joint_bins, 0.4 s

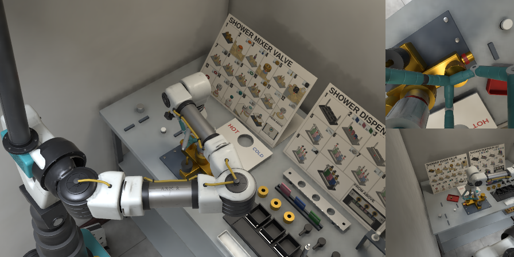R joints 101 47 -93 126 94 -89 53, 496 -132 59, 0 0 -100, 89 45 0, 0, tips 0 -4 165, 4 2 166, -4 1 166. Torso joints 287. Camera -202 -833 1417, 43 44 -79, 75 -66 4

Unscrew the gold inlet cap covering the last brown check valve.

127 115 129 122 128 128 135 23 128 128 128 128 128 128 128 128 128 128
